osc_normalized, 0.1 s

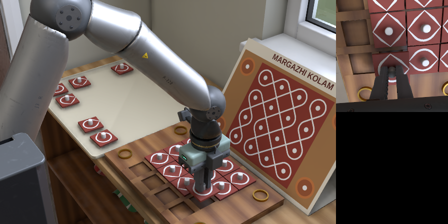R -28 -454 74, 1 0 -100, 0 -100 0, 12. Camera -678 102 851, 68 -48 -56, -58 -82 0

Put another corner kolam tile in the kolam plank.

[-0.001, 0.000, -0.050, 0.000, 0.000, 0.000, 1.00]
